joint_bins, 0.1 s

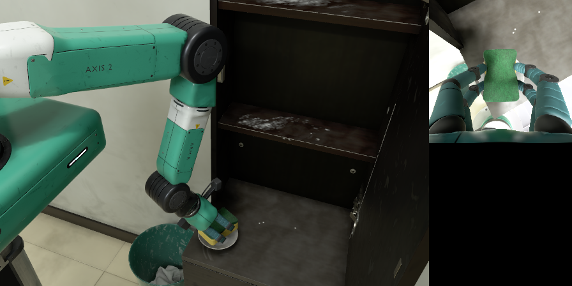R joints -63 94 108 0 -55 90, 266 396 620, 25 48 -84, 89 -46 0, 46, tips 18 -31 147, 18 31 147, -18 34 147, -18 -33 147. Torso joints 900. Camera 502 -217 1394, -29 74 -61, 93 37 0

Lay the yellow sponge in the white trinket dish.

128 129 126 128 129 128 63 128 128 128 128 128 128 128 128 128 128 128 128 128
